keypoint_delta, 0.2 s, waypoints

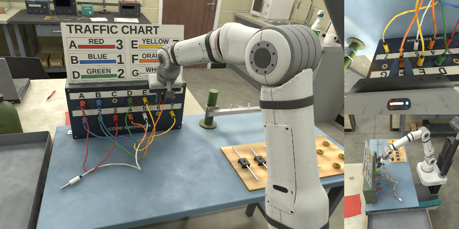R -10 433 819, -12 89 43, -96 0 -27, 13. Base. Camera 1464, 4 52 85, 100 -8 0

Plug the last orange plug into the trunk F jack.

R498501507487499498512498505 B500500500
